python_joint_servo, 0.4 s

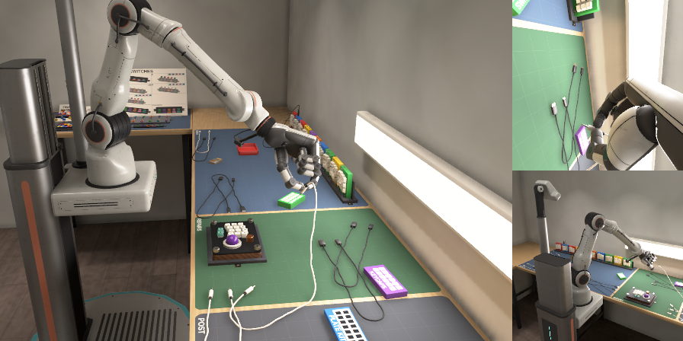R joints 26 13 117 12 -1 -72, 635 -311 171, 16 -66 -73, 94 32 -9, 0, tips 24 53 155, 28 76 157, 9 64 90, -15 61 80, -31 59 72. Torso joints 498. Base. Camera 348 -1446 659, 12 93 -35, 99 -13 1
arm.servo_j([0.446, 0.232, 2.041, 0.204, -0.019, -1.262])
arm.gripper.move(0.000)
arm.move_thumb(0.024, 0.053, 0.155)
arm.move_index(0.028, 0.076, 0.157)
arm.move_middle(0.009, 0.064, 0.090)
arm.move_ring(-0.015, 0.061, 0.080)
arm.move_little(-0.031, 0.059, 0.072)
torso.move(0.498)
base.move(0.000, 0.000, 0.000)

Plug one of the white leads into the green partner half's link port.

arm.servo_j([0.370, 0.212, 2.097, -0.116, -0.171, -0.964])
arm.move_thumb(0.028, 0.070, 0.146)
arm.move_index(0.030, 0.060, 0.148)
arm.move_middle(0.009, 0.064, 0.089)
arm.move_ring(-0.015, 0.062, 0.080)
arm.move_little(-0.031, 0.060, 0.072)
